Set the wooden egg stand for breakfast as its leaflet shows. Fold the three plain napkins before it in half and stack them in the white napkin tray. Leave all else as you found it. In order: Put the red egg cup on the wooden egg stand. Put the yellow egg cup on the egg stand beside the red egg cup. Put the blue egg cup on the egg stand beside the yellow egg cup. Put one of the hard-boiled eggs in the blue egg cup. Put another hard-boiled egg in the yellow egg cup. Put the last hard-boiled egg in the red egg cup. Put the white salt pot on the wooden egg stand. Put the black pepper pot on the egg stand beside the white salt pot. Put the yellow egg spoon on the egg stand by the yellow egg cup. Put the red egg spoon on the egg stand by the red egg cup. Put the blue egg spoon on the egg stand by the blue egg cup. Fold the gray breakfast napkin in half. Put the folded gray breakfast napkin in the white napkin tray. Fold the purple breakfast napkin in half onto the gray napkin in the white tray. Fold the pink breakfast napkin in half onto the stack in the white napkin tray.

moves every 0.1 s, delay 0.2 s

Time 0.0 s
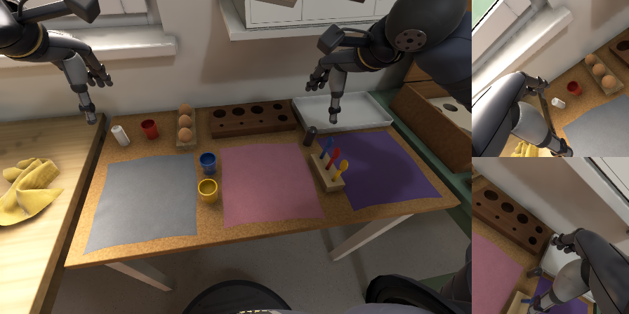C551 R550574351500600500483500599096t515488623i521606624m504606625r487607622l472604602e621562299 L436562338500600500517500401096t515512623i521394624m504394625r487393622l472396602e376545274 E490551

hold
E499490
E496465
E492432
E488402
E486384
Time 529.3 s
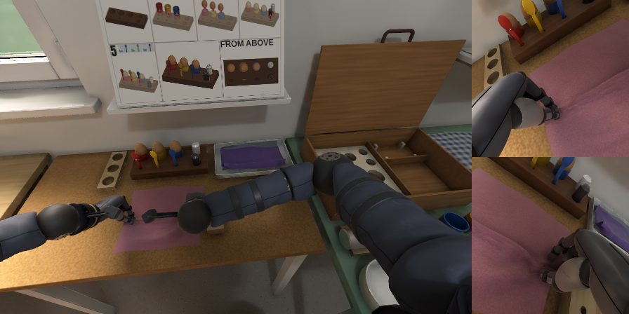C545 R468653333490599500491499600005t517539624i516574626m507543574r490541566l479539560e554590325 L419652331519598498506497400000t516456625i517443627m506455563r490457556l478458551e367567252 E488546

hold
R500503500500500500500
hold
Rt500490500
Rt499484500
Rt498481501
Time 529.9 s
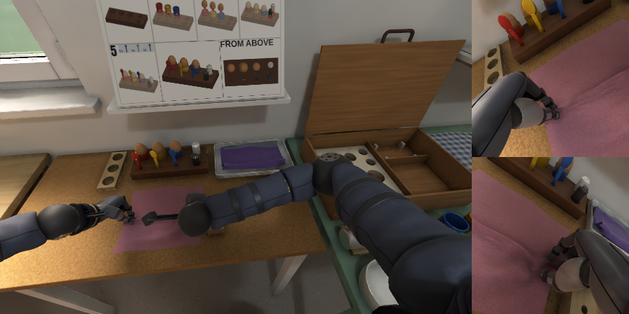C545 R468653333489599501491498600004t517540624i516575626m507543574r490541566l479539560e554590325 L419652331519598498506497400000t516456625i517443627m506455563r490457556l478458551e367567252 E488546

Rt497477501
hold
hold
hold
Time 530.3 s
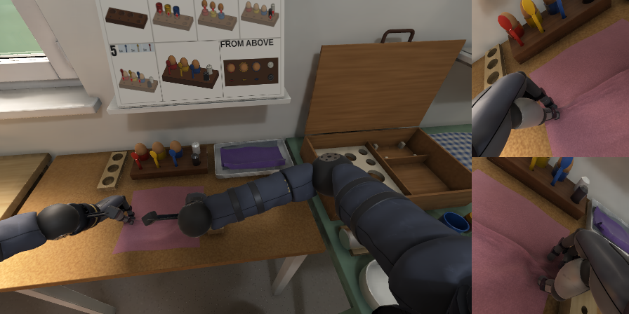C546 R468653334489599501491498600020t516524624i516575626m507543574r490541566l479539560e554590325 L419652331519598498506497400000t516456625i517443627m506455563r490457556l478458551e367567251 E488546

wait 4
R501503498
hold
R501502498
R500501498
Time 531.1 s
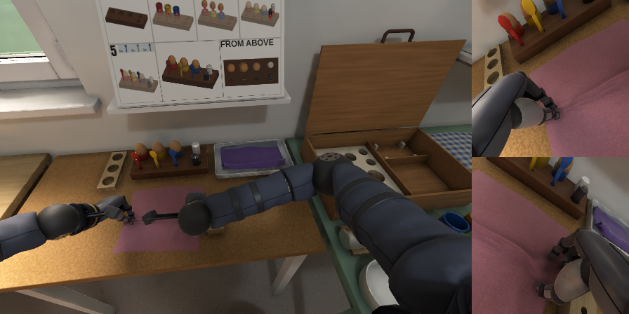C546 R468652334489599501491499600026t515518624i516575626m507543574r490541566l479539560e554590325 L419652331519598498506497400000t516456625i517443627m506455563r490457556l478458551e367567251 E488546

R500499499
R500497499
R500495500
R500495501
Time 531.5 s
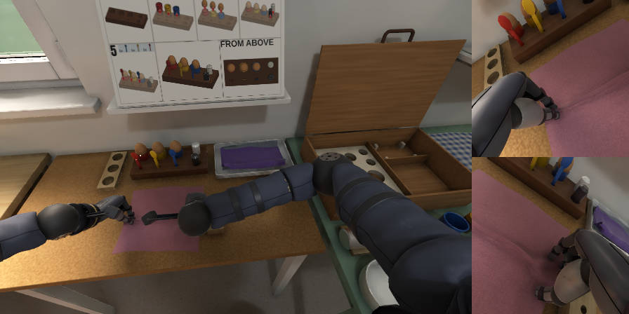C546 R468652333490599500491499600033t514512625i516575626m507543574r490541566l479539560e554589325 L419652331519598498506497400000t516456625i517443627m506455563r490457556l478458551e367567251 E488546

R500495500
R500496500
hold
R501499500
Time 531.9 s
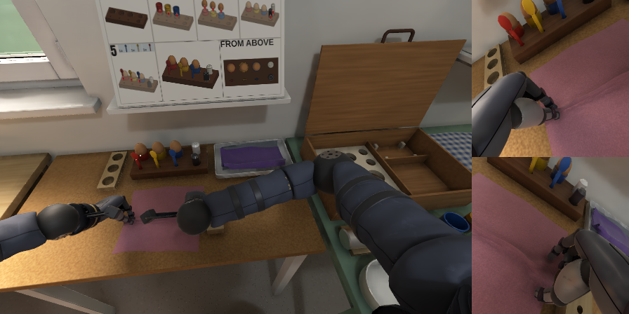C546 R468650333490599501491499600033t514511625i516575626m507543574r490541566l479539560e554588326 L419652331519598498506497400000t516456625i517443627m506455563r490457556l478458551e367567251 E488546

hold
R500500500
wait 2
R500501499502500500500
R500501498503500500500
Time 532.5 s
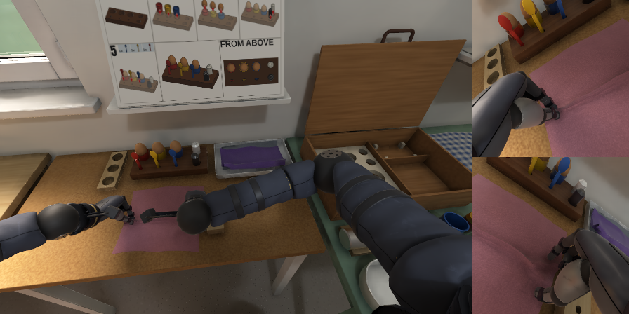C546 R469650333490599501491499600033t514511625i516575626m507543574r490541566l479539560e554588326 L419652331519598498506497400000t516456625i517443627m506455563r490457556l478458551e367567251 E488546

R500502497505500501500
R499504497506500501500
R499505498504500500500
R500504499
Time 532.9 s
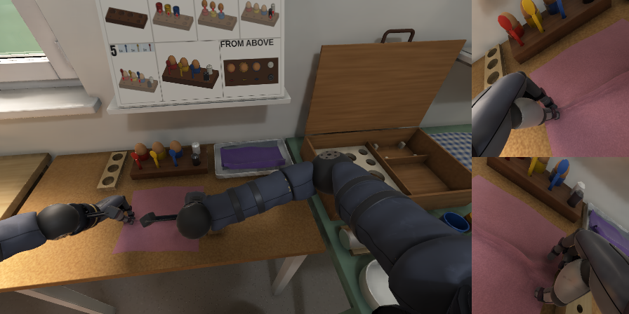C546 R468650332489599506491493599033t514511625i516575626m507543574r490541566l479539560e553590325 L419652331519598498506497400000t516456625i517443627m506455563r490457556l478458551e367567251 E488546

R501503500
R501503500
R501503499
R501503497
R501503496
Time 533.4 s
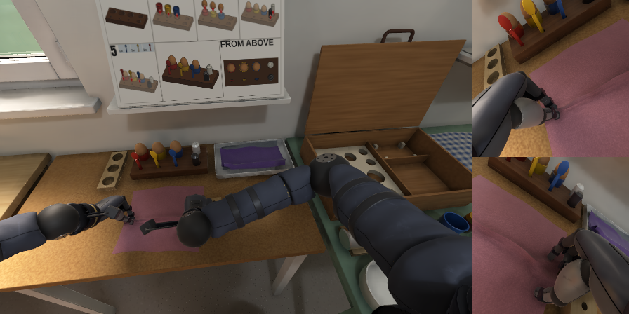C545 R468652332489599509491490599033t514511625i516575626m507543574r490541566l479539560e552590325 L419652331519598498506497400000t516456625i517443627m506455563r490457556l478458551e367567252 E488546

R501503494
R501503493
R500503493
R500502493
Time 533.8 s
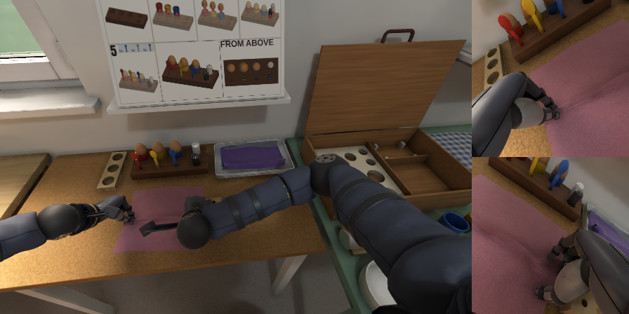C546 R468652330489599509491490599028t515516625i516575626m507543574r490541566l479539560e552591325 L419652331519598498506497400000t516456625i517443627m506455563r490457556l478458551e367567251 E488546

R501502493
R501502494
R501502495
R500500496
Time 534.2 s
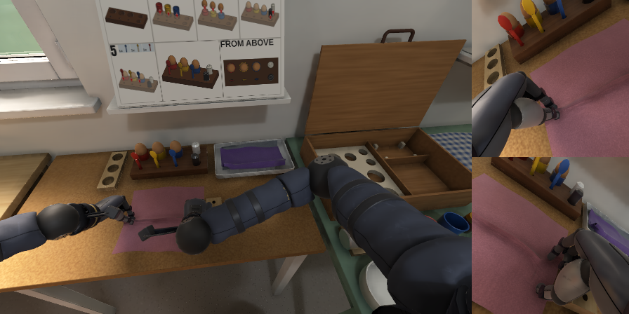C546 R469652328489599509491490599027t514517624i516575626m507543574r490541566l479539560e552591324 L419652331519598498506497400000t516456625i517443627m506455563r490457556l478458551e367567251 E488546

R500498498
R500495499
R500493501
R500494501
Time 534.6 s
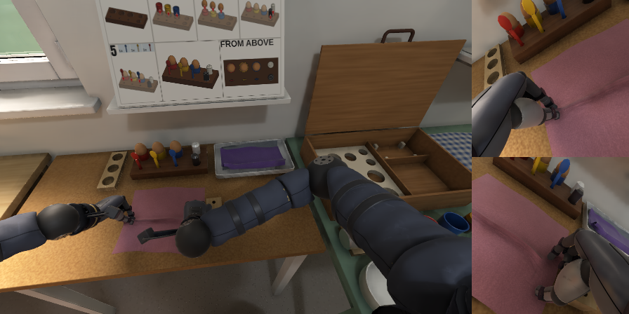C546 R469651327489599509491490599032t514512625i516575626m507543574r490541566l479539560e551591325 L419652331519598498506497400000t516456625i517443627m506455563r490457556l478458551e367567251 E488546

hold
R500499500
hold
hold
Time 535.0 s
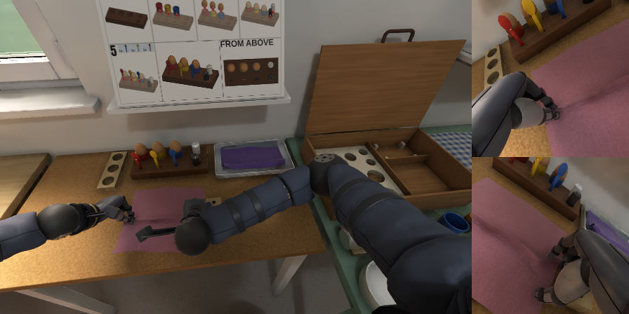C546 R469649327489599509491490599033t514511625i516575626m507543574r490541566l479539560e551590325 L419652331519598498506497400000t516456625i517443627m506455563r490457556l478458551e367567251 E488546

R500500501t501506499i499500499
R500500502499500500500
R500501505497500500500t501506500
R500501507495500500500i500496499m500500499
R501501508494500500500i500500501m499500500
R501501508495500500500i500501500
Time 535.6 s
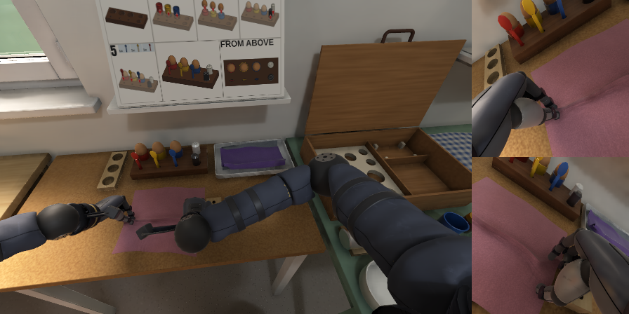C546 R469649329489599506491493599027t515517624i515575625m507543574r490541566l479539560e553589325 L419652331519598498506497400000t516456625i517443627m506455563r490457556l478458551e367567251 E488546

R500501505497500500500
R500501503498500499500
hold
hold
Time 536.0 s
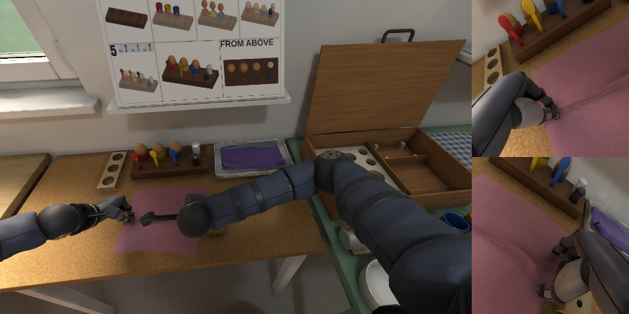C546 R469650331490599499491500600026t515518625i515575625m506543574r490541566l479539560e554588326 L419652331519598498506497400000t516456625i517443627m506455563r490457556l478458551e367567251 E488546

hold
R499500500t500503499i500498500
R498500500500500501500t501512498i501490499m501500498r500500498l500501499
R495500500500501502500t500503500i500498500m501500500r500499500l500501500
R493500500500501503500t501511498i501489498m500500498r500500499l500500499
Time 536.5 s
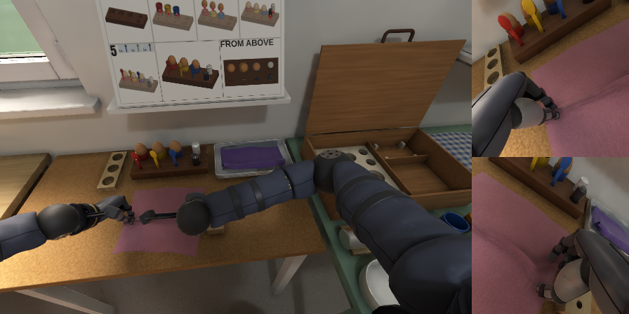C546 R468650331490599499491501600024t515520624i515574625m506543574r490541566l479539560e553588326 L419652331519598498506497400000t516456625i517443627m506455563r490457556l478458551e367567251 E488546

R491499500500501503500t499496501i499503501m500500501r500500501l500500501
R491499501500501503500
R491501501500501503500i499506501
R493502500500502503500t500497500
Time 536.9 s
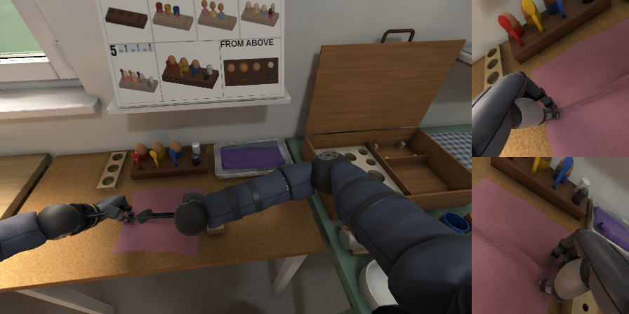C546 R465650331486599499493500600015t515526624i515569625m506543573r490540565l478539559e552589325 L419652331519598498506497400000t516456625i517443627m506455563r490457556l478458551e367567251 E488546

R496502500500501502500
R498504500
R499505500
R500505500
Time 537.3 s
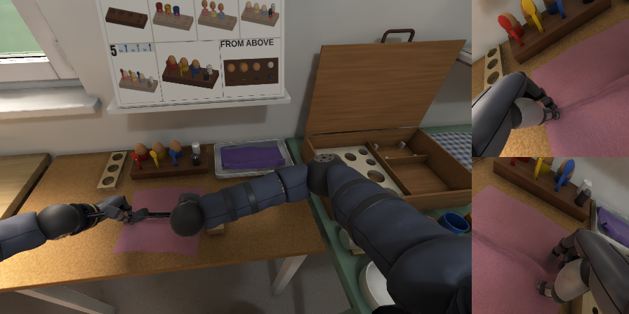C546 R462650332482598499494500600021t515521624i515572625m507543574r490540566l478539560e550591325 L419652331519598498506497400000t516456625i517443627m506455563r490457556l478458551e367567251 E488546

R500504500
R500503500
R500502500
hold
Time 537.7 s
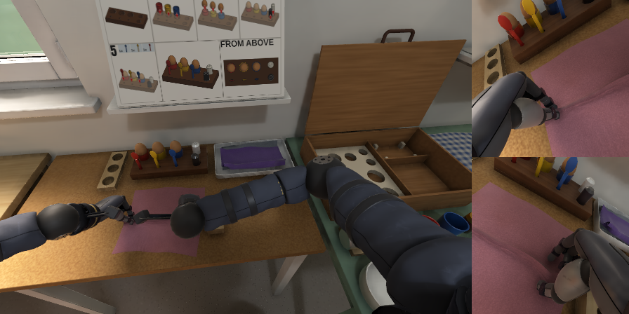C546 R462653332482598499494500600022t515521624i515572625m507543574r490540566l478539560e550591324 L419652331519598498506497400000t516456625i517443627m506455563r490457556l478458551e367567251 E488546

hold
R500502500500500500500t502515500
Rt501514501
hold
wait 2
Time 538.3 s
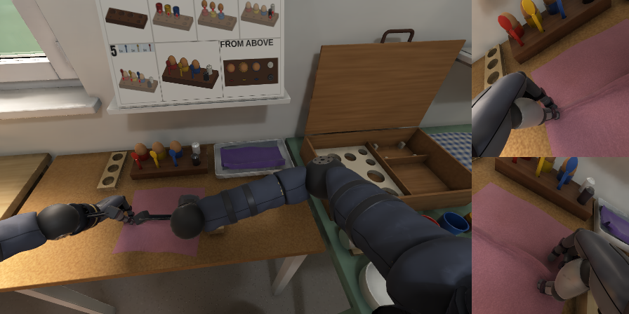C545 R462652332482598499494500600017t514525626i515572625m507543574r490540566l478539560e550591325 L419652331519598498506497400000t516456625i517443627m506455563r490457556l478458551e367567252 E488546

R501504503
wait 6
R500503503500501500500
hold
R500502503500500500500
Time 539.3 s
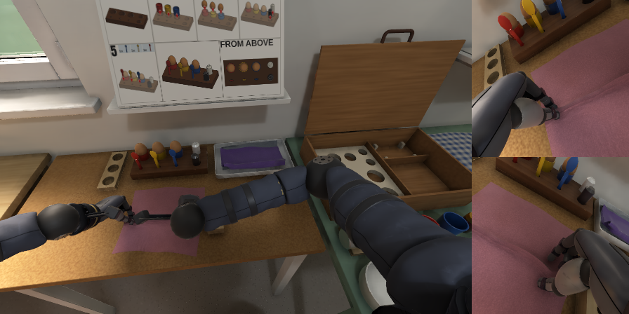C545 R462652331482598498494501600016t514526626i515572625m507543574r490540566l478539560e550591325 L419652331519598498506497400000t516456625i517443627m506455563r490457556l478458551e367567252 E488546

hold
R501502502500500500500t501505499
R501501501
hold
